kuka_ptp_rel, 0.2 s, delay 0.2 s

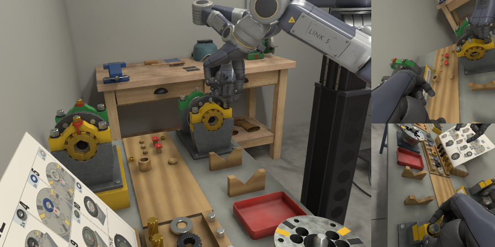R joints 49 98 -103 138 56 -47 51, 305 -56 173, 0 0 -100, 61 79 0, 12, tips 15 29 124, 16 66 125, 7 44 74, -10 41 66, -21 39 60. L joints 63 80 -62 104 100 -85 -20, 439 202 289, 0 0 -100, -50 87 0, 27, tips 15 -17 124, 15 -76 125, 6 -43 74, -10 -40 66, -22 -39 60. Torso joints 636. Base. Camera 720 835 505, -25 -89 -39, -96 29 -5

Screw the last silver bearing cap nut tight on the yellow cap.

R: PTP_REL {A1 -5.42, A2 -2.22, A3 1.31, A4 -1.85, A5 -1.68, A6 -3.80, A7 3.23}
R: GRIP(11.4)
L: PTP_REL {A1 0.46, A2 -0.21, A3 0.10, A4 0.19, A5 0.13, A6 -0.09, A7 -0.29}
L: GRIP(27.2)
SET_base({forward -0.1, left -0.1, turn_left -0.05})
